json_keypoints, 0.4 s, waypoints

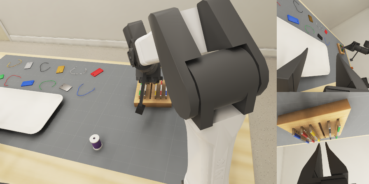R 451 -145 62, 70 1 -72, -2 100 -1, 14. L 301 375 120, 76 -58 -30, -28 -71 65, 75. Camera -74 -237 527, 70 19 -69, 16 -98 -11
{"right": {"points": [366.9, -146.0, 148.4, 450.9, -161.6, 62.5, 450.1, -127.5, 62.3]}, "left": {"points": [209.3, 443.8, 156.2, 287.5, 341.3, 151.3, 313.9, 408.4, 89.5]}}

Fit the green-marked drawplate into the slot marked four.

{"right": {"points": [371.9, -104.9, 144.3, 456.8, -118.5, 58.8, 455.8, -84.5, 59.2]}, "left": {"points": [209.3, 443.8, 156.2, 287.5, 341.2, 151.3, 314.0, 408.3, 89.5]}}
